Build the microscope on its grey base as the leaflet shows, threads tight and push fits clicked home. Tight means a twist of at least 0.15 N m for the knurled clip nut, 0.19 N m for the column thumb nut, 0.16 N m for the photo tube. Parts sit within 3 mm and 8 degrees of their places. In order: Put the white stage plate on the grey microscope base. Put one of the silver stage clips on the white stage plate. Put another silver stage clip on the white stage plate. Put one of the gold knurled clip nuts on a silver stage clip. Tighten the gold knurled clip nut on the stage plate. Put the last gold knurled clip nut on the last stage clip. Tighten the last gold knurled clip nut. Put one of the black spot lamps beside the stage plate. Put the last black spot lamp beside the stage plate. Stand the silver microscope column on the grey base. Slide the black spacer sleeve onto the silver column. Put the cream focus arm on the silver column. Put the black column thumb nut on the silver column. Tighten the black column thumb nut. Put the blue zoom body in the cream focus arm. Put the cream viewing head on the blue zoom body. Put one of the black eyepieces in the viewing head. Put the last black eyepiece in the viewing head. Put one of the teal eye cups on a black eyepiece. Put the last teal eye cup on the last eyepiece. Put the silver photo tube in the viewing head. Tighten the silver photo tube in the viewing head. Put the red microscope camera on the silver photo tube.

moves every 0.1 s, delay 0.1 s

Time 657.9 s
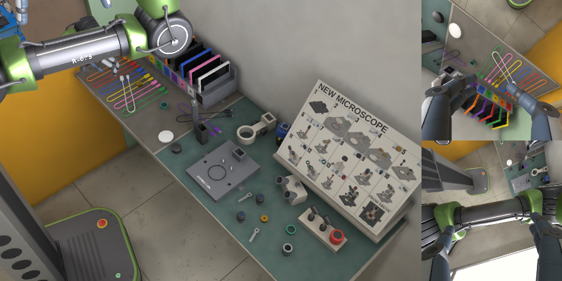C551 R438604411499600500591501541126t500425646i512574647m488574647e474630432 L407755539529593521409520536051t500535646i512467647m488467647e330712478

B557457506
B556458506
R498499499 B554459506
B552461506
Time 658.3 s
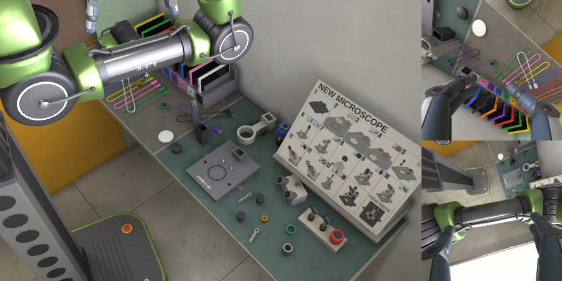C551 R473605405499600500590501543126t500425646i512574647m488574647e512630426 L439755532528594521408520534051t500535646i512467647m488467647e367712468

B550463506
B547465505
B543467505
B539470504
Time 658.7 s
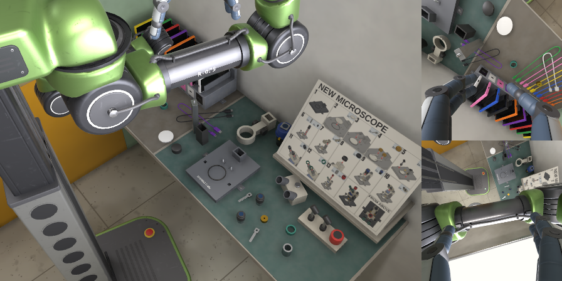C551 R496604402499600500590501544126t500425646i512574647m488574647e531630424 L460755528528594522408520533051t500535646i512467647m488467647e386712464

B534474504
B529478503
B524482503
B518486502
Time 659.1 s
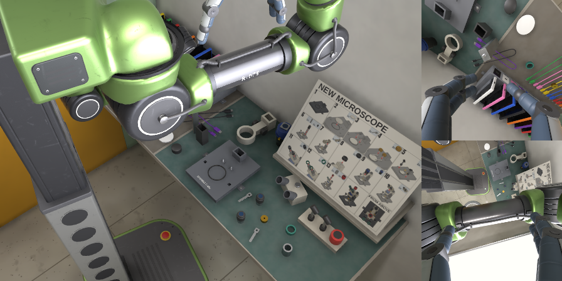C551 R514604399499600500589501545126t500425646i512574647m488574647e550630421 L477755525528594522407520532051t500535646i512467647m488467647e404712460

B512491501
B506495500
hold
hold
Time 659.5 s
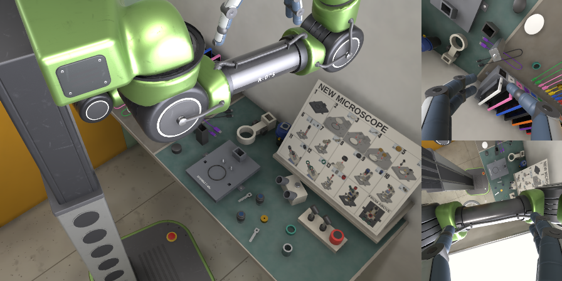C551 R520604398499600500589501545126t500425646i512574647m488574647e558630420 L482755524528594522407520531051t500535646i512467647m488467647e411712458

hold
hold
hold
hold
